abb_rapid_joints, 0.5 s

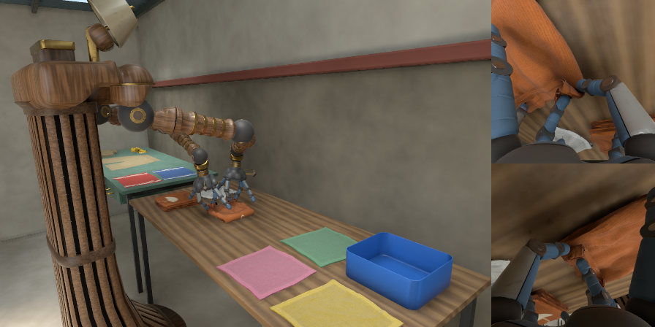R joints 16 78 -106 74 91 -79 -134, 681 -8 58, -19 -4 -98, -96 -22 19, 24, tips 0 -22 179, 142 0 161, 0 21 178, -145 0 159. L joints 24 78 -115 116 58 -77 113, 530 2 56, 17 4 -98, -96 -22 -18, 25, tips 0 22 179, 142 0 162, 0 -23 179, -146 0 158. Torso joints 380. Base. Camera -379 -1419 649, 62 75 -22, 77 -64 -4
T_ROB_R: MoveAbsJ [15.5,78.1,-106.4,74.0,91.1,-78.6,-133.7], vmax, fine, tool0;
T_ROB_R: g_MoveTo 23.8;
T_ROB_R: Set_thumb [0.0,-21.9,178.6];
T_ROB_R: Set_index [141.7,-0.1,161.2];
T_ROB_R: Set_middle [0.2,21.5,178.2];
T_ROB_R: Set_ring [-144.6,0.0,159.0];
T_ROB_L: MoveAbsJ [24.0,78.3,-115.4,115.6,57.6,-76.8,113.0], vmax, fine, tool0;
T_ROB_L: g_MoveTo 25.4;
T_ROB_L: Set_thumb [0.0,22.5,178.8];
T_ROB_L: Set_index [141.5,0.0,161.5];
T_ROB_L: Set_middle [0.0,-22.6,178.8];
T_ROB_L: Set_ring [-145.9,0.0,157.7];
Set_torso [380.1];
Set_base [0.0,0.0,0.0];

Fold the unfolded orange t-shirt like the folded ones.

T_ROB_R: MoveAbsJ [15.4,78.4,-105.8,73.8,91.3,-79.2,-133.8], vmax, fine, tool0;
T_ROB_R: g_MoveTo 31.1;
T_ROB_R: Set_thumb [0.0,-25.8,179.1];
T_ROB_R: Set_index [145.9,-0.1,157.4];
T_ROB_R: Set_middle [0.2,25.3,179.1];
T_ROB_R: Set_ring [-146.2,0.0,157.5];
T_ROB_L: MoveAbsJ [24.3,78.6,-114.9,116.6,57.9,-77.5,113.3], vmax, fine, tool0;
T_ROB_L: g_MoveTo 31.3;
T_ROB_L: Set_thumb [0.0,26.0,178.8];
T_ROB_L: Set_index [144.5,0.0,158.3];
T_ROB_L: Set_middle [0.0,-25.4,179.0];
T_ROB_L: Set_ring [-146.0,0.0,157.8];
